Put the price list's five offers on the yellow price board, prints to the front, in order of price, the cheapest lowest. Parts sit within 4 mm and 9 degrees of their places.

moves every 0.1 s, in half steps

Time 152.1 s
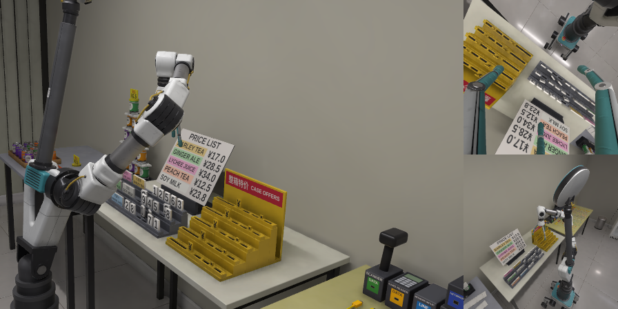C514 R441597686500600500428500570175t500404700i583548700m417548700e450558604

R496498500
R496494500
R494488499e507502499
R495478497e509496500
R493468496501500498500e509488500
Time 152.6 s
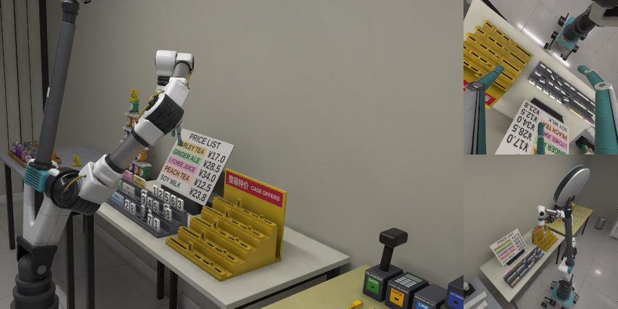C514 R441596686500600500428500570175t500404700i583548700m417548700e451558604

R495460497e506478501
R494450499e503468502
R496442500e499460502
R496434500e497456505
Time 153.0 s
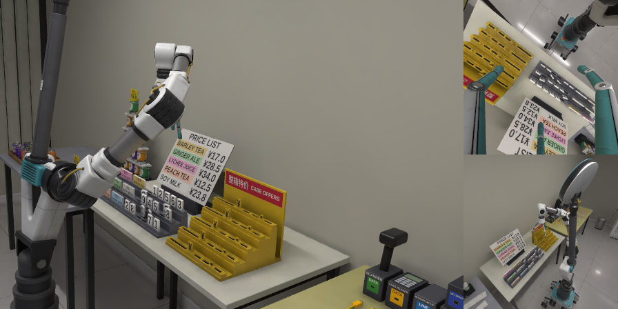C514 R441589685500600500428500570175t500404700i583548700m417548700e450553605

R496430500e494454506
R496434500e495454504
R497438501e495454502
R497442501e496454500
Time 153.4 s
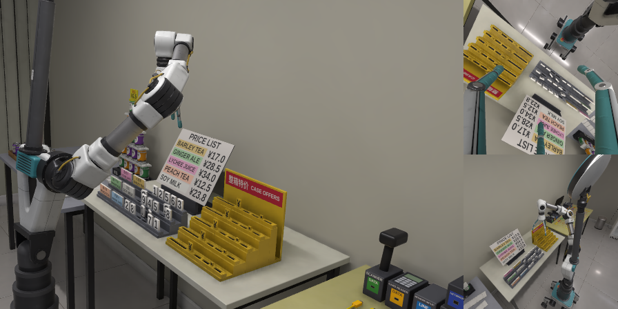C514 R441579685500600500428500570175t500404700i583548700m417548700e449545606

R497442501e496454500
R496446500e497454498
R496448500e499454497
R497446501e498452499
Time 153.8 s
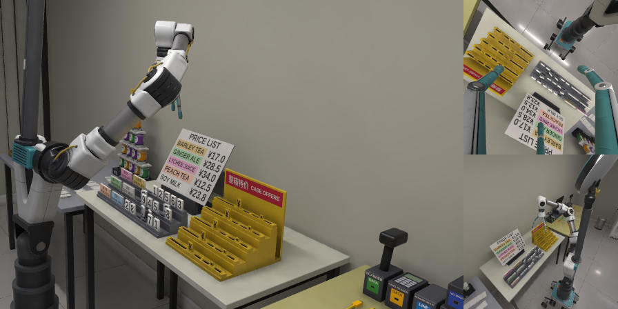C514 R441570685500600500428500570175t500404700i583548700m417548700e448537606

R499442502e497452501
R497442501e497452501
R496442503e499452502
R496440503e500450500
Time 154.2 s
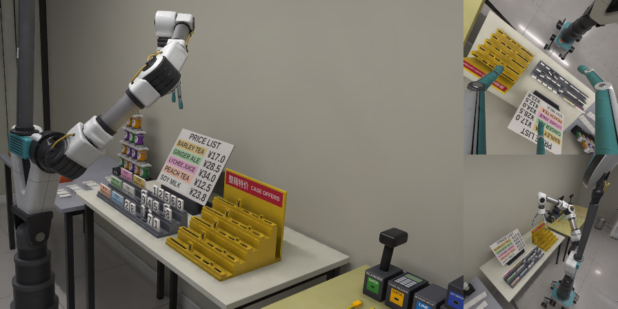C514 R441562685500600500428500570175t500404700i583548700m417548700e447529606

R497438501e499448502
R497442501e500450500
R497444501e500452500
R497446501e502454501
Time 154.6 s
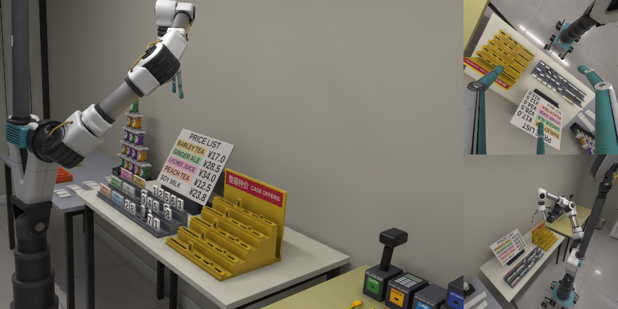C514 R441551685500600500428500570175t500404700i583548700m417548700e446520607

R497446501e502454501
R497446501e503454499
R497446501500500500500e504454500
R497444501e504452500
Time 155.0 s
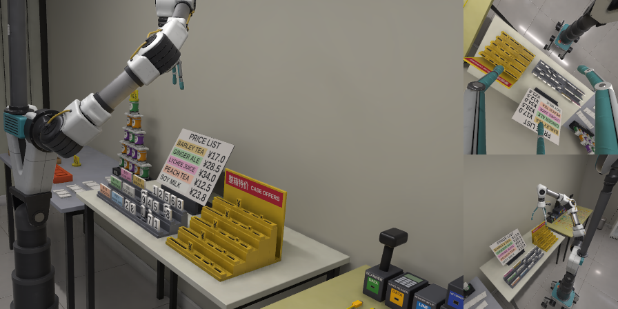C514 R441544685500600500428500570175t500404700i583548700m417548700e446512607

R497442501e503450502
R497444501e504450500
R496442503e503448499
R496442503e503448499
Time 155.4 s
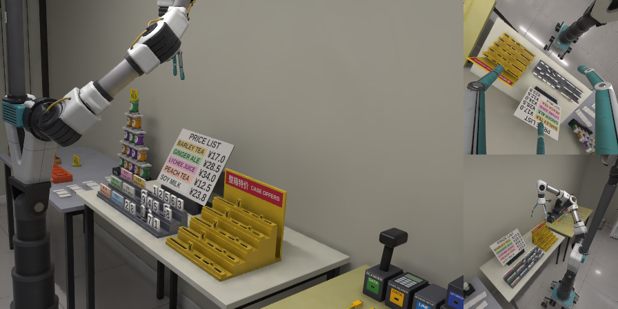C514 R441534685500600500428500570175t500404700i583548700m417548700e446504608

R496444503e503448499
R496444500e504448497
R496442500e504448497
R496440500500500500500e504446497
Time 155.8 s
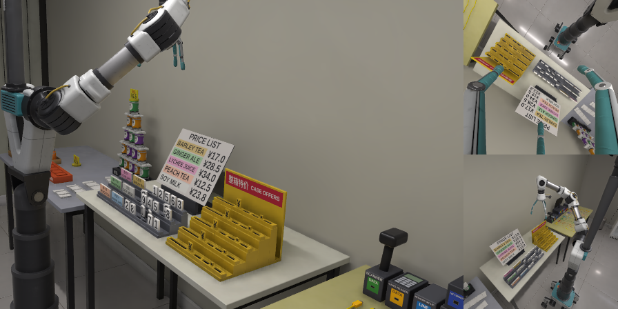C514 R441527686500600500428500570175t500404700i583548700m417548700e446495608

R496440500e502444497
R496442500e502446497
R496446500e504448497
R496454500e507452495
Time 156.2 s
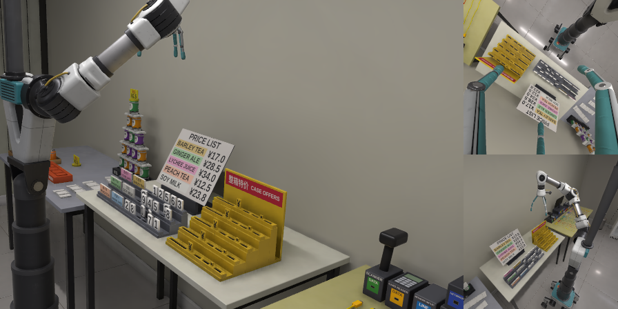C514 R441517686500600500428500570175t500404700i583548700m417548700e446486608

R496462500e507460495
R497474501e506474494
R496484500
hold
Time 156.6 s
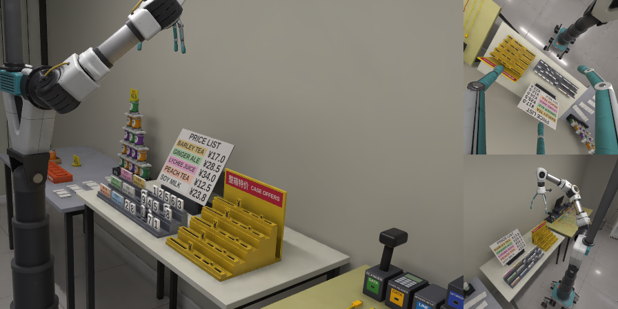C514 R441512686500600500428500570175t500404700i583548700m417548700e447481607

R496494500
hold
hold
hold
B504507506
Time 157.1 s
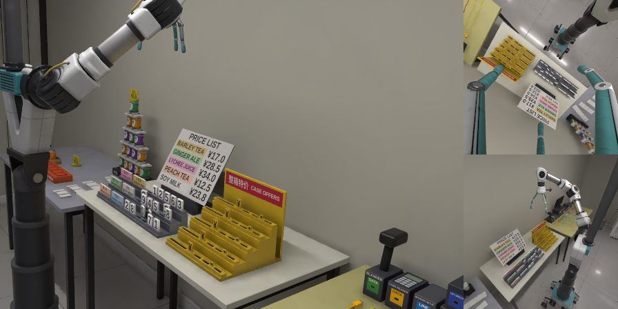C514 R441512686500600500428500569175t500404700i583548700m417548700e446481607

B512520517
B519534527
B523542534
B524544535
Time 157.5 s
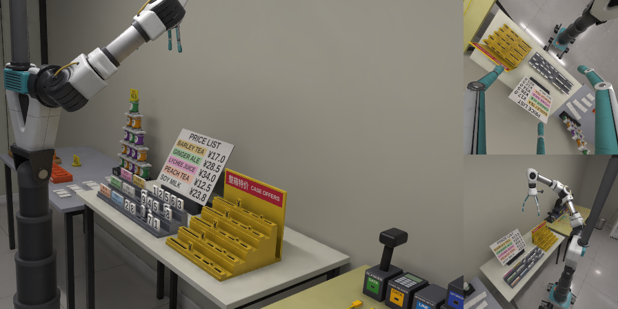C514 R435512706499600501423499564175t500404700i583548700m417548700e442480631

B522539531
B516527523
B507510511
hold
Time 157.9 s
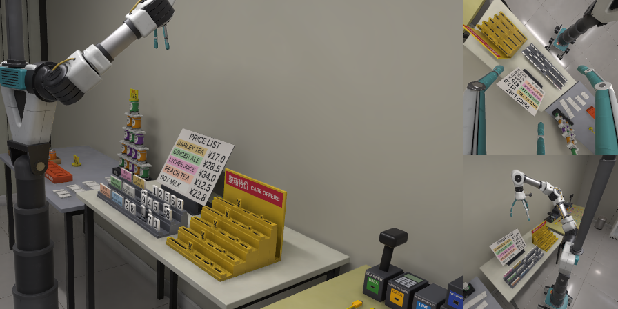C514 R418512731501600499419502559175t500404700i583548700m417548700e438480650

hold
hold
hold
hold
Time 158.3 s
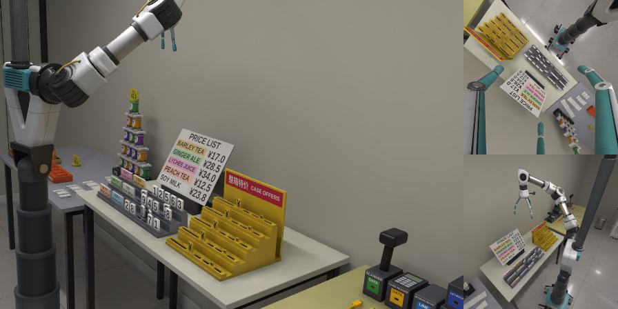C514 R426512724499600501419499559175t500404700i583548700m417548700e441481648

hold
hold
hold
hold
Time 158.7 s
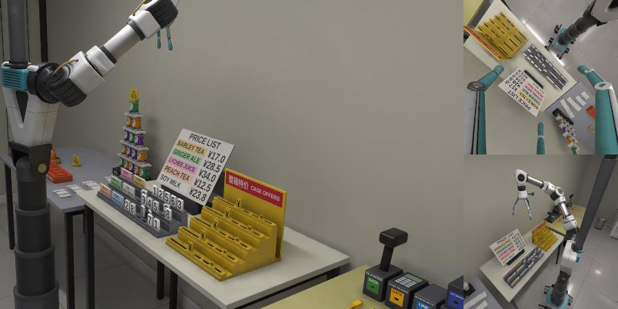C514 R422512727500600500419500559175t500404700i583548700m417548700e439480650

hold
hold
hold
hold
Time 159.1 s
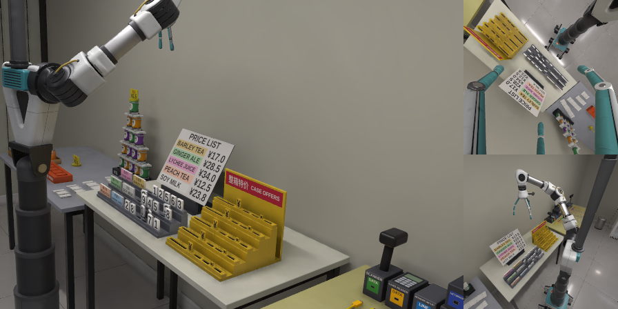C514 R424512726500600500419500559175t500404700i583548700m417548700e439481649

hold
R491502506500498500500
R487510510502496504500
R481522518504492508500
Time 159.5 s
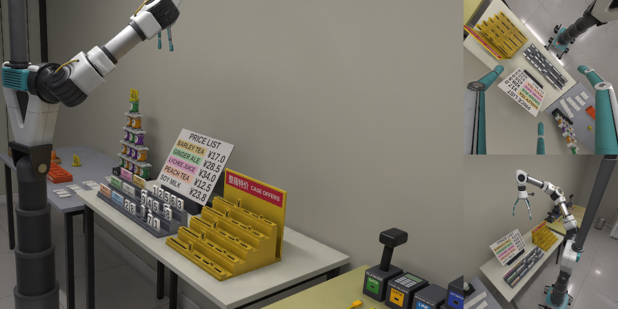C514 R423513727499600500418499558175t500404700i583548700m417548700e439481650

R475536529505488514500e514518505
R465548539505486516500e516522509
R456560547507482520500e519526512
R443570555509480527500e523534515
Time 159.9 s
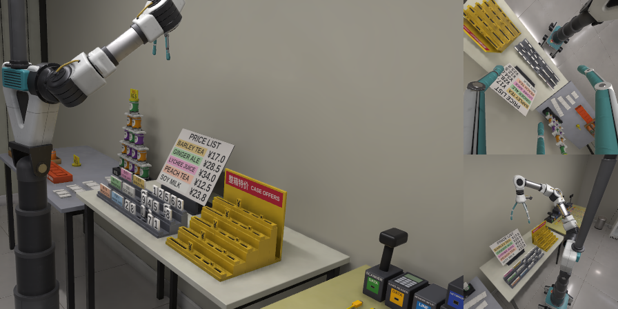C514 R417521733489599503414489551175t500404700i583548700m417548700e441484651

R434580560512478534500e528540516
R421588563514478538500e531548516
R413592564514480544500e534554518
R402596566517484551500e535560520
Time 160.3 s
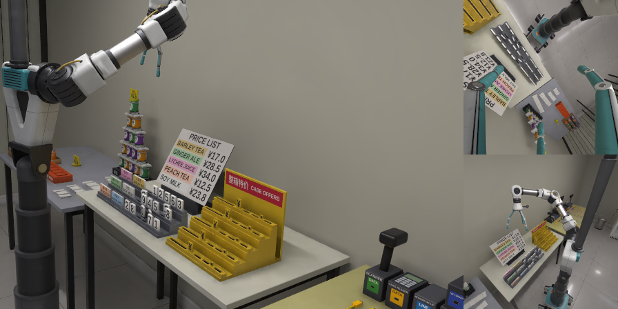C514 R404535744468595507413468539175t500404700i583548700m417548700e445490655

R393596567519488555500e537566518
R389596566518494559500e537572518
R389594566518500562500e537578518
R391590567517508563500e537584518
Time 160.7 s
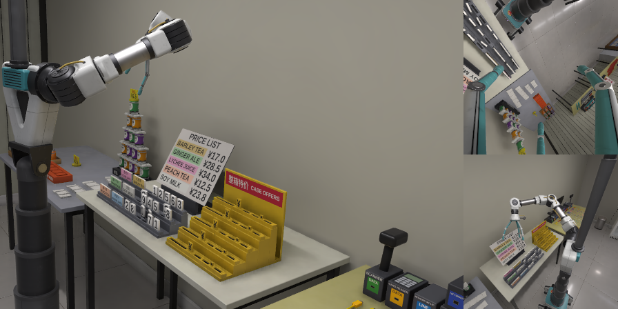C514 R385549755440579513427440532175t500404700i583548700m417548700e450500659

R395588571516518565500e536588515
R406586574513528563500e533588513
R419588576509538560500e530592513
R435592579504548554500e527592511
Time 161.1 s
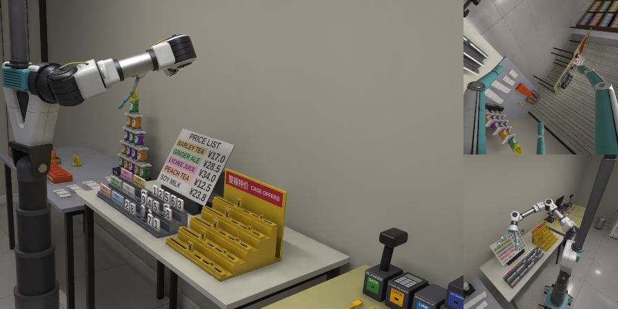C514 R369561768421554528456417535175t500404700i583548700m417548700e454512662

R451602581496556548500e523594513
R468614579490562540500e519588512
R481628571481566531500e512590517
R491642561474566521500e509586517
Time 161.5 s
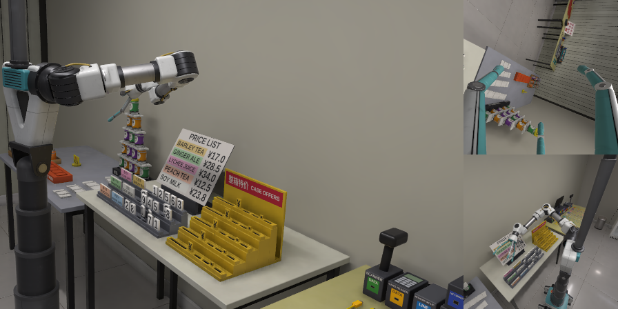C514 R364578782423539551489414549175t500404700i583548700m417548700e457526665

R498654546467566513500e503576520
R499656532462564504500
R497654518457560497500
R497638508454556490500e486550537
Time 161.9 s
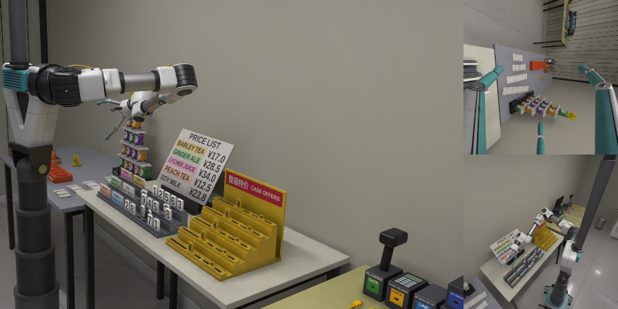C514 R366600788439547564509424564175t500404700i583548700m417548700e457537670

R495616504453552486500e480542545
R497594500452550484500e474530551
R502574497452550484500e472522554
R514554495452550484500e470510553
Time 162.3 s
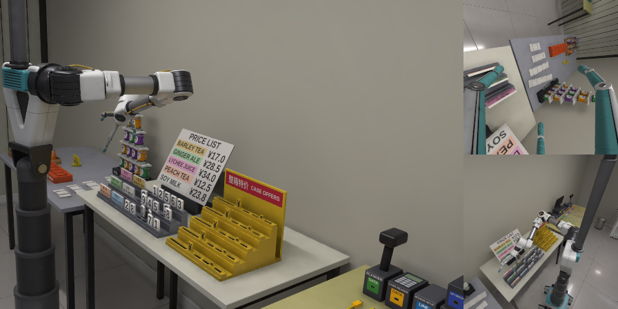C514 R368620789464569563526443578175t500404700i583548700m417548700e453543678

R526538489451550485500e471506548
R538528484450552487500
R548522474450552490500e477508533
R554518463450552490500
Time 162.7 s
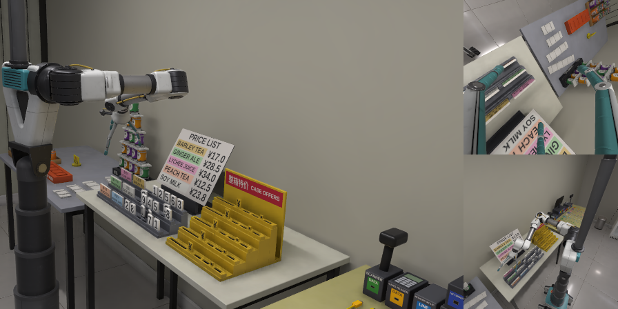C514 R375626786485586549546462580175t500404700i583548700m417548700e448543685

R556518453450548492500e489516514
R557514443449546494500e491514511
R550512438451542495500e494516508
R544508436454538498500e495514506
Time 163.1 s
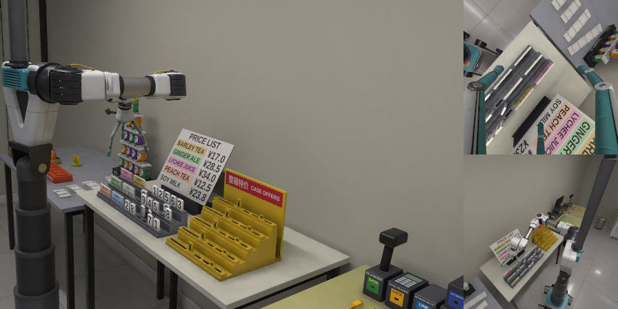C514 R385629777496595530563480575175t500404700i583548700m417548700e446545687

R534502436458532498500e498510503
R528498441464526498500e498506503
R522496449468520499500e499506502
R514496458474516498500e498506503
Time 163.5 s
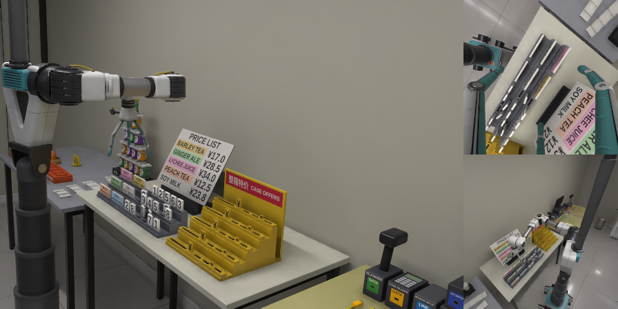C514 R391629765500600508575495566175t500404700i583548700m417548700e446547687

R510496467480512500500
R504496478487508500500
R501496488493504500500
hold
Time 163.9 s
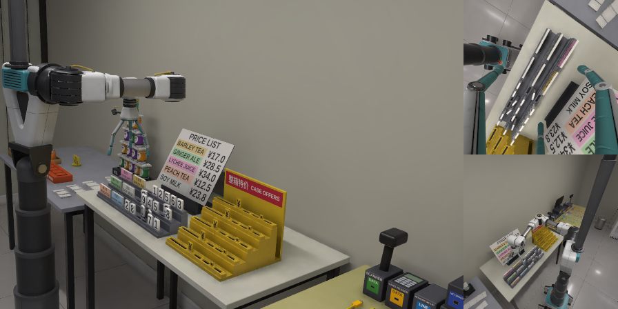C514 R392629761500600500578500563175t500404700i583548700m417548700e446547688

hold
hold
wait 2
R496496499
R494496498
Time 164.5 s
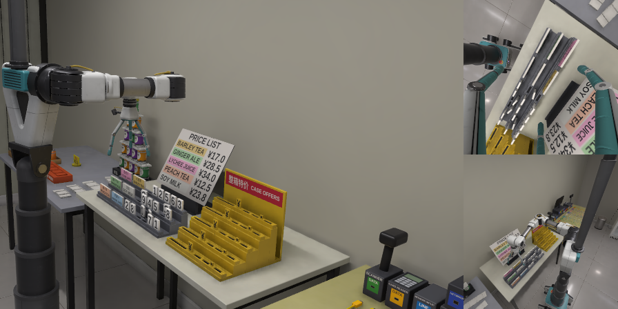C514 R392629761500600500578500563175t500404700i583548700m417548700e446547688

hold
hold
hold
R497494500t500502500i498499500m502499500
R497488500t500508500i493496500m507496500
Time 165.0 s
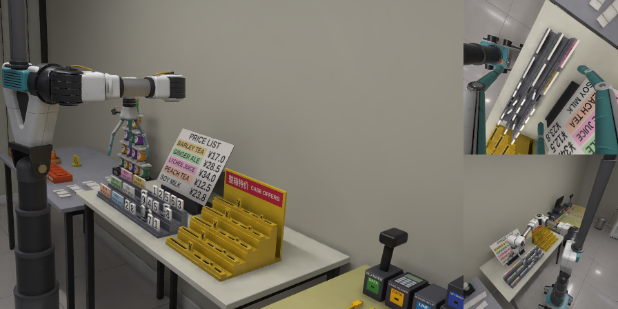C514 R392629761500600500578500563175t500404700i583548700m417548700e446547688

R497478500t500512500i490494500m510494500
R494472501t500511500i490494500m510494500
R486474505t500511500i490495500m510495500
R476486509t500511500i490495500m510495500
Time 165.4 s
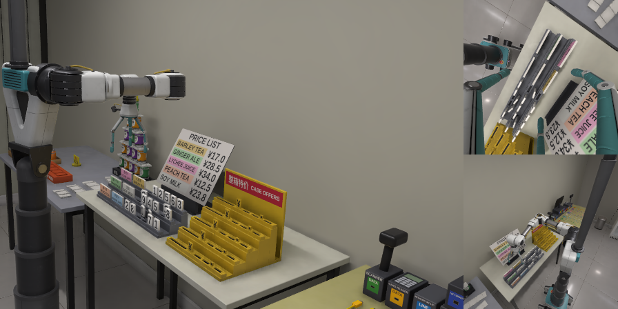C514 R391626761500600500578500563147t500420700i569540700m431540700e446545688

R463510515t500511500i491495500m509495500
R455532519t500511500i491494500m509494500
R451552521t500511500i491494500m509494500
R450564522t500511500i490494500m510494500
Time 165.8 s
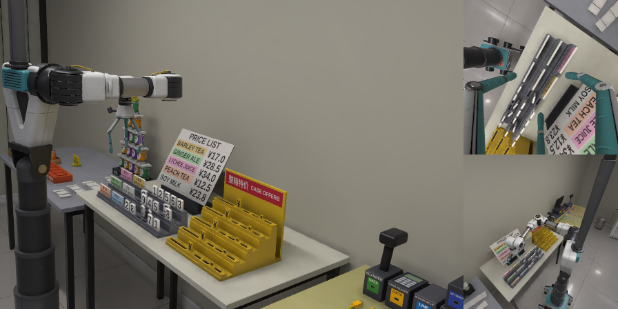C514 R386629764500600500578500563117t500436700i557532700m443532700e442547693

R450570522t500511500i490494500m510494500
R449572521t500511500i490494500m510494500
R450572522t500511500i490494500m510494500
R449572521t500512500i490494500m510494500e459542531
